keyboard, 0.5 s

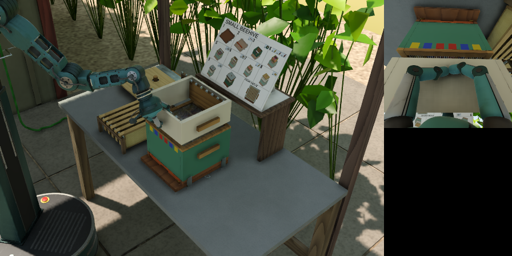R -118 1082 1455, 32 91 28, -23 -21 95, 17, tips 0 -7 142, 9 5 145, -29 17 153. Base. Camera 1360, 1 61 80, 100 -1 0

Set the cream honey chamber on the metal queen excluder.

> d3 f23 s1 x15
